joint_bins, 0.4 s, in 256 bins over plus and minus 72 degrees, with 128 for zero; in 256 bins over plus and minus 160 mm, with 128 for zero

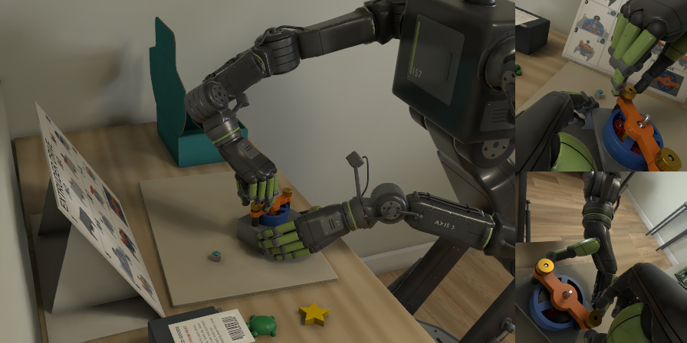R joints 76 5 -82 53 112 -84 -88, 481 43 912, -1 1 -100, -66 75 1, 15, tips 15 26 125, 15 69 126, 6 43 74, -10 40 66, -21 39 60. L joints -13 11 -23 120 -4 -38 79, 423 49 848, 41 -74 -53, -88 -48 0, 96, tips 16 15 121, 22 -111 120, 6 -111 124, -11 -103 123, -28 -104 103. Torso joints 445. Base. Camera 826 995 1529, -30 -83 -48, -95 32 5

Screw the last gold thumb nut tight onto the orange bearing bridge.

128 128 128 128 128 128 128 20 128 133 128 128 124 128 128 128 128 128 128 128 128 128 128 128 128 128 128 128 128 128 255 128 128 128 128 128 128 128 128 128 128 128 128 128 128 128 128 128 128 128
